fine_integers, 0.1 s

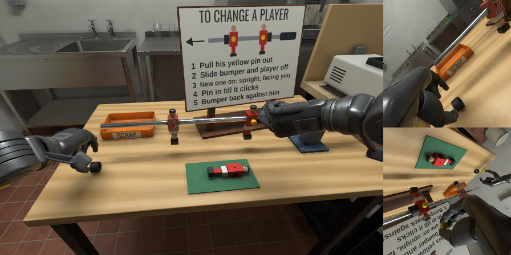R 569 -186 207, 99 13 -8, -15 81 -57, 6, tips 15 35 125, 23 57 126, 5 55 125, -10 43 56, -22 42 51. L 515 290 75, 29 6 -96, -96 5 -29, 29, tips 15 -16 124, 15 -77 126, 6 -43 73, -10 -41 63, -22 -39 57. Camera 163 3 437, 81 2 -59, 3 -100 0
56927,-18621,20679,-6013,15545,-3658,581,1479,3505,12473,2348,5706,12603,547,5466,12495,-1013,4300,5580,-2204,4210,5107,51509,29000,7507,-19929,20746,-2270,2889,1490,-1637,12423,1509,-7715,12564,635,-4337,7304,-988,-4119,6320,-2151,-3881,5676

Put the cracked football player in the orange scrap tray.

56968,-18602,20671,-6004,15551,-3647,0,1747,5642,11665,2080,4250,12011,535,4648,12098,-1025,4328,5561,-2169,4209,5107,51169,27118,8256,-17530,21526,-2369,2933,1502,-1670,12421,1462,-7756,12565,636,-4331,7417,-988,-4111,6516,-2101,-3898,5795
